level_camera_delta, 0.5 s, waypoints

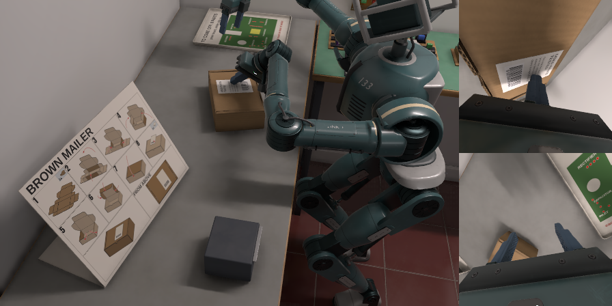R 10 782 1478, -21 98 -1, 60 14 78, 76. L 25 856 1259, -61 71 35, -78 -62 -11, 0. Base. Camera 946, 1 69 73, 100 -1 0

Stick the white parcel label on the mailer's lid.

R500500500 L464498495500500500500 B500500500
